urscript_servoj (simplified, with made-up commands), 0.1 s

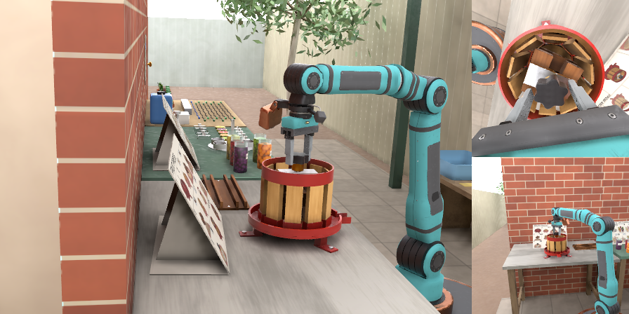R joints -23 3 85 0 92 81, 641 242 228, -1 0 -100, 85 53 -1, 68. Camera 1168 1720 594, -22 -95 -23, -98 22 4
servoj([-0.3938, 0.0598, 1.4767, 0.0033, 1.6082, 1.4068])
rq_move(98)

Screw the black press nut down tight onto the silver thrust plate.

servoj([-0.3946, 0.0586, 1.4771, 0.0047, 1.6055, 0.7881])
